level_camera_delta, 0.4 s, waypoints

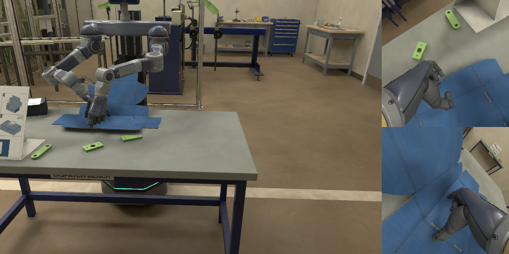R -499 590 1503, 0 100 -1, 98 0 18, 75, tips 14 -15 121, 15 105 124, 6 44 75, -9 41 66, -21 39 59. L -461 553 1323, -21 90 38, 7 -38 92, 29, tips 16 -16 107, 16 -77 107, 6 -44 74, -10 -40 66, -22 -39 60. Base. Camera 601, 1 40 92, 100 -2 0

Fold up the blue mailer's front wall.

R497516499501501500485t503507502i499496501m500500501l500499500 L501506493500500500500t500500500i500500500m500500499r500499500l500500500 B500500500
